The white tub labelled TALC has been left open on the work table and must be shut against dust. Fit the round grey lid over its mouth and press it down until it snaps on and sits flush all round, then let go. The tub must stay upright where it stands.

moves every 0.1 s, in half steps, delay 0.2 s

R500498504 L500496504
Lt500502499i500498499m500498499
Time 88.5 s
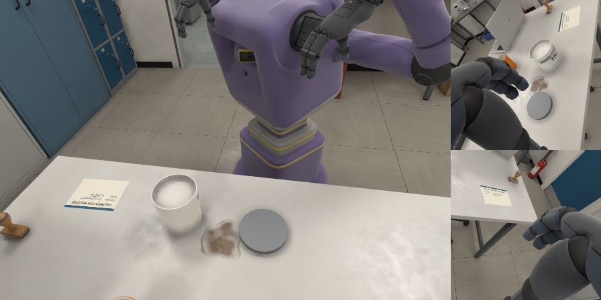C542 R475564459501600500415501448082t517489604i526592607m507592607e451526533 L547566384501600500585499552083t517511604i526408607m507408607e613579398

Lt500508497i500492496m500492496
Lt499514492i500485491m500485491
Lt498516489i500484489m500484489
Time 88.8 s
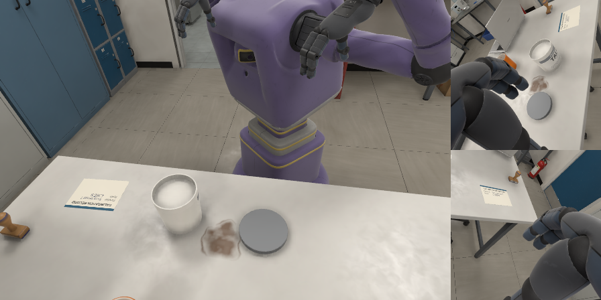C542 R475564459501600500415501448082t517489604i526592607m507592607e451526533 L547566384501600500585499552083t517513603i526406605m507406605e613579398

Lt499513490i500486490m500489492
Lt499508493i500492493m500492493
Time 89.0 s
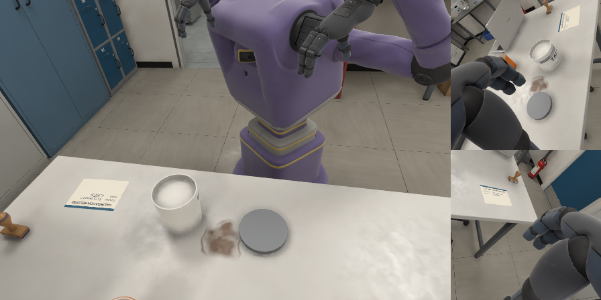C542 R475564459501600500415501448082t517489604i526592607m507592607e451526533 L547566384501600500585499552083t516520600i526398601m507398601e613579398

Lt500504496
hold
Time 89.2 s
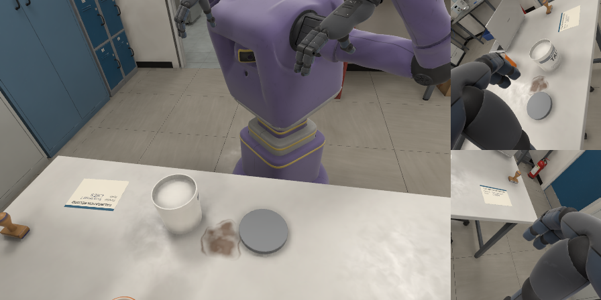C542 R475564459501600500415501448082t517489604i526592607m507592607e451526533 L547566384501600500585499552083t515529593i526389594m507389594e613579398

Lt501500499i500501500m500501500
L496508494t502498500i500502501
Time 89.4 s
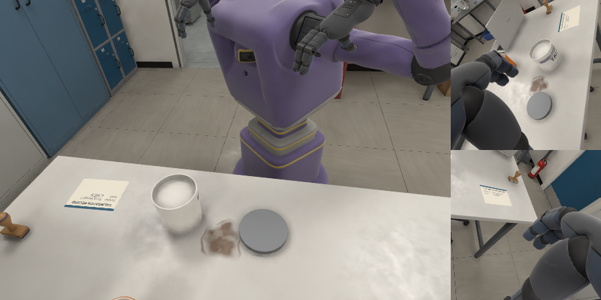C542 R475564459501600500415501448082t517489604i526592607m507592607e451526533 L547566384501600500585499552083t515531591i526388592m507388592e613579398

L485524481t501496503i500504503m500502502
Re500502498 L472540468t501498501i500501501m500500501e498516498
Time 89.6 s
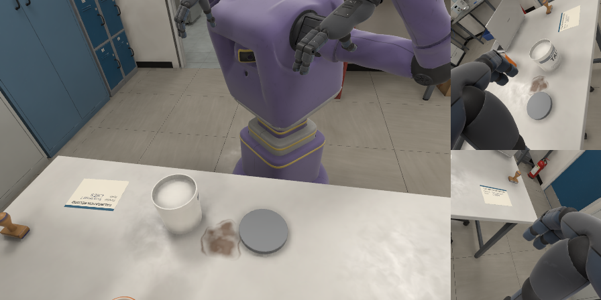C542 R475564459501600500415501448082t517489604i526592607m507592607e451526533 L546566384501600500585499552083t516531591i526388593m507388593e613579398

L461554456t500494505i500506503m500502502e492522492
Re500504498 L453564449t500501500i500501500m500500501e492518494
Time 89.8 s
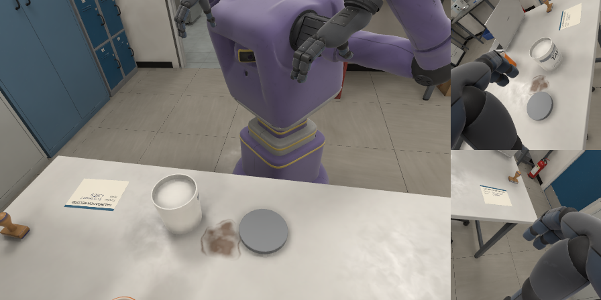C542 R475564459501600500415501448082t517489604i526592607m507592607e451526533 L544570381501600500585499552083t517529592i526390594m507390594e614579399

Re500500498 L451570443t500496503i500506502m500503501e490514493
L451570443t500502500i500500501m500500501e490506493
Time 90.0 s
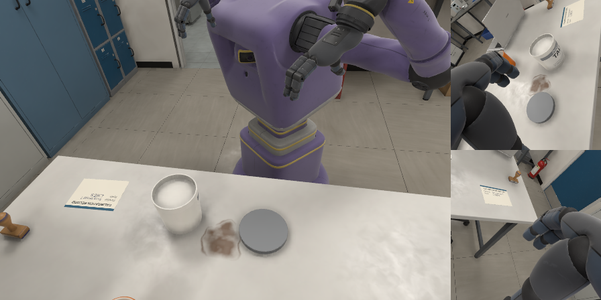C542 R474564459501600500415501448082t517489604i526592607m507592607e451526533 L539576376501600501586499552083t517527594i526391595m507391595e613582398

Re498502498 L451572443t500498502i500503502m500501501e485504489
L451574443498500500500t500502498i500498499m500498499
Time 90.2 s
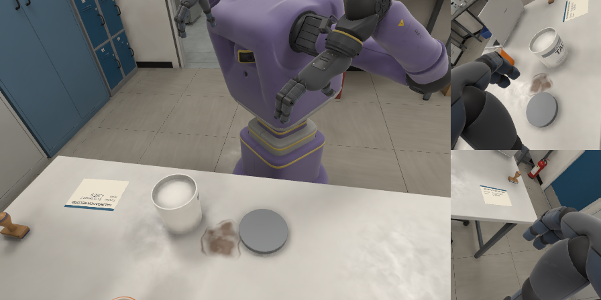C542 R475564459501600500415501448082t517489604i526592607m507592607e451526533 L534584369501600501586499552083t517526594i526392595m507392595e612583397

L451570443t500501499i500499500m500499500
L453574445
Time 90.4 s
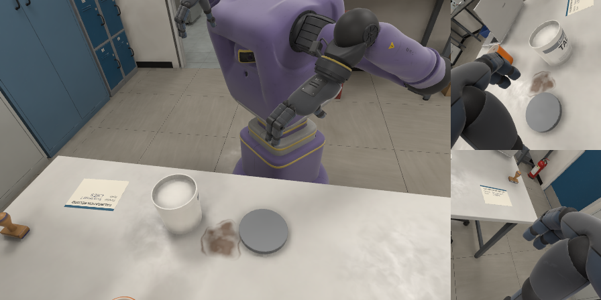C542 R475564459501600500415501448082t517489604i526592607m507592607e451526533 L527595361501600501586499552083t517526595i526392596m507392596e609583395

L455576448
L457578452
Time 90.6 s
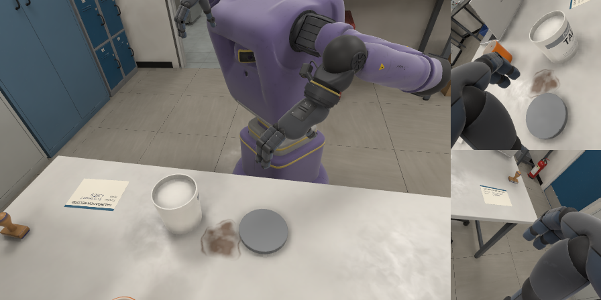C542 R475564459501600500415501448082t517489604i526592607m507592607e451526533 L522603354501600501586499551083t517527594i526391596m507391596e606582393

L459580454
L468574462
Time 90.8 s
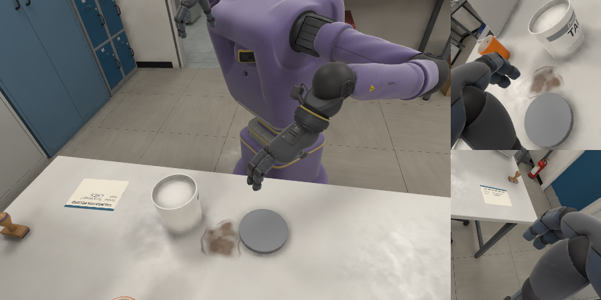C542 R475564459501600500415501448082t517489604i526592607m507592607e451526533 L517612349501600501586499552083t517527594i526391596m507391596e603581391

L474564471498498502500
L481548481
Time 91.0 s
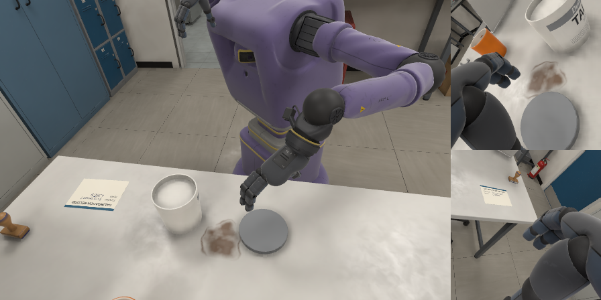C542 R475564459501600500415501448082t517489604i526592607m507592607e451526533 L514619345501600501586499551083t517527594i526391596m507391596e601580390

L487534489498500500500
L496520496
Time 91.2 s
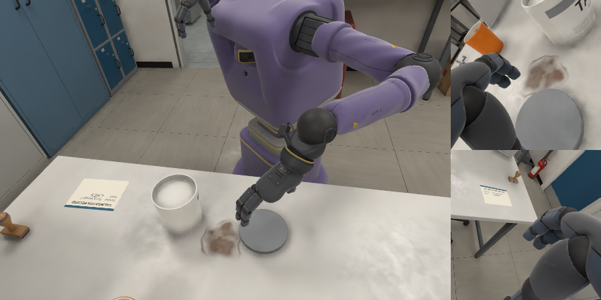C542 R475564459501600500415501448082t517489604i526592607m507592607e451526533 L511627341500600500585500552083t517527594i526391596m507391596e597579388

L498504500
hold
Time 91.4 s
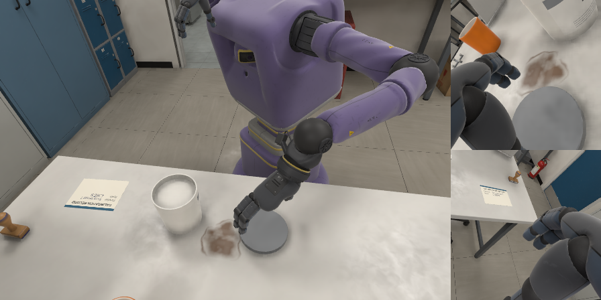C542 R475564459501600500415501448082t517489604i526592607m507592607e451526533 L510630340501600500585499552083t517527594i526391596m507391596e596579387

hold
hold
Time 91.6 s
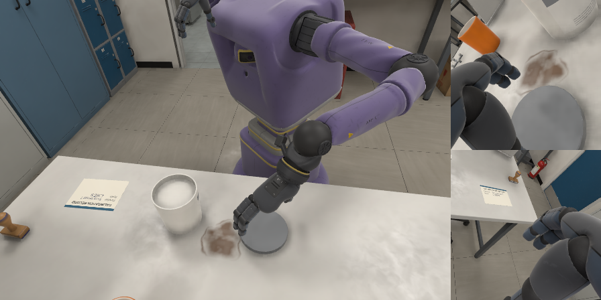C542 R475564459501600500415501448082t517489604i526592607m507592607e451526533 L510630340500600500585500552083t517527594i526391596m507391596e595579387

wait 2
L502494506
L502492506
hold
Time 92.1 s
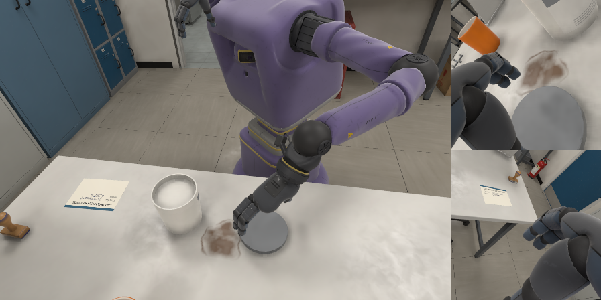C542 R475564459501600500415501448082t517489604i526592607m507592607e451526533 L510630340500600500585500552083t517527594i526391596m507391596e595579387

hold
hold
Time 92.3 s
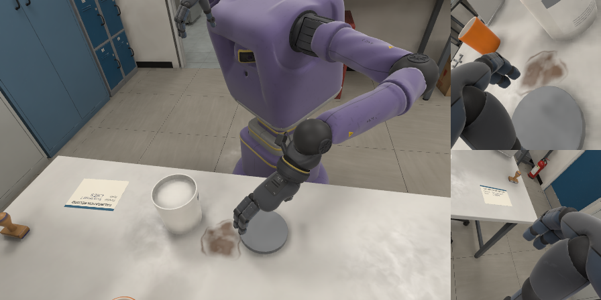C542 R475564459501600500415501448082t517489604i526592607m507592607e451526533 L510630341500600500585500552083t517527594i526391596m507391596e596579387

L498508496
L494522492
L493534490
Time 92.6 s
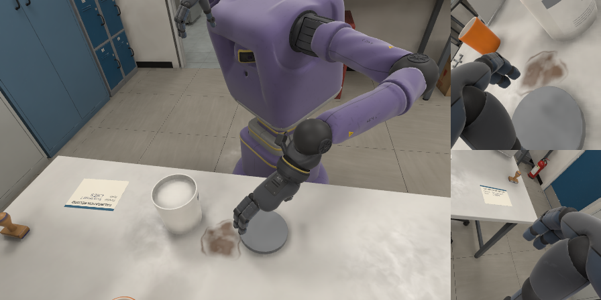C542 R475564459501600500415501448082t517489604i526592607m507592607e451526533 L510630341500600500585500552083t517527594i526391596m507391596e596579387

L496536492
L500532496498500502500e485492491
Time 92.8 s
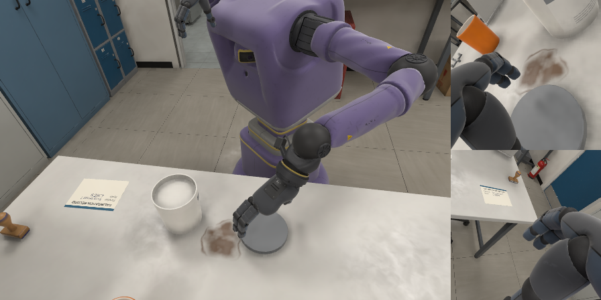C542 R475564459501600500415501448082t517489604i526592607m507592607e451526533 L509633339500600500585500552083t517527594i526391596m507391596e593579386

L500526502e490492495
L500516502e490492495
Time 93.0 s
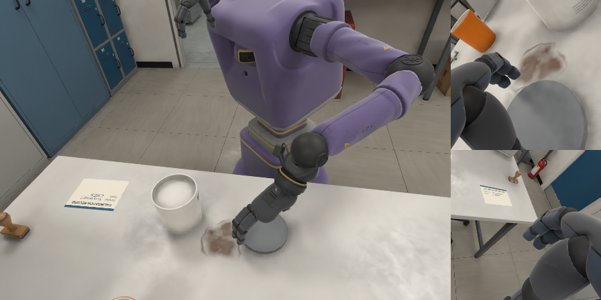C542 R474564459501600500415501448082t517489604i526592607m507592607e451526533 L509637338500600500585500552083t517527594i526391596m507391596e592579386

L500510502
L500502502
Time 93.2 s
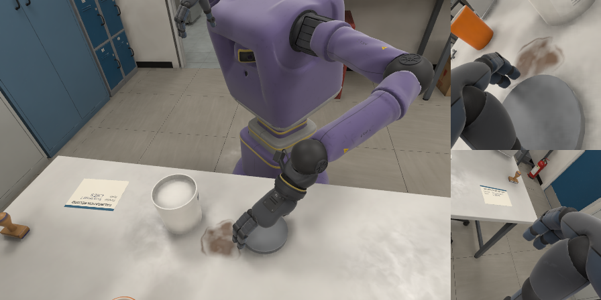C542 R475564459501600500415501448082t517489604i526592607m507592607e451526533 L509641338500600500585501552083t517527594i526391596m507391596e591578386

hold
L502496504
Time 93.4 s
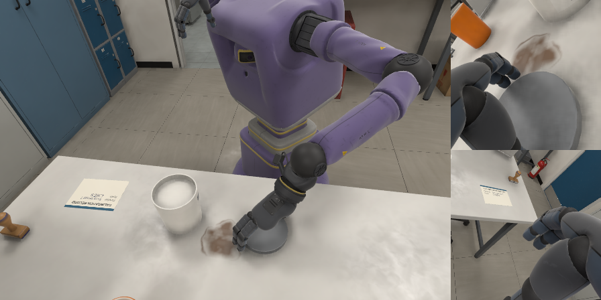C542 R474564459501600500415501448082t517489604i526592607m507592607e451526533 L509642338499600500585501552083t517527594i526391596m507391596e591577386

Lt500497503i500507505m500507505
Lt500490507i500511508m500511508
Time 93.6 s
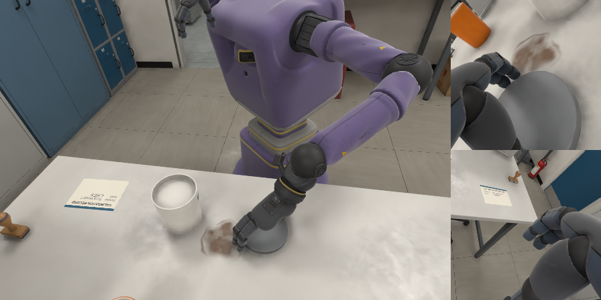C542 R475564459501600500415501448082t517489604i526592607m507592607e451526533 L509642338500600500585501552083t517527594i526391596m507391596e591577386

Lt500494504i500503501m500502500
Lt500492504i500505501m500502500
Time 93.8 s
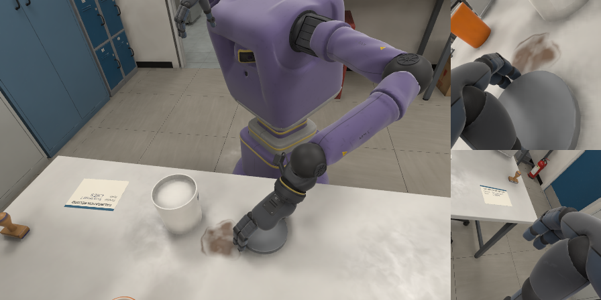C542 R475564459501600500415501448082t517489604i526592607m507592607e451526533 L509642338499600500585501552083t517525596i526396600m507396600e591577386

Lt500487505i500509501m500503499
Lt500486506i500512504m500506502
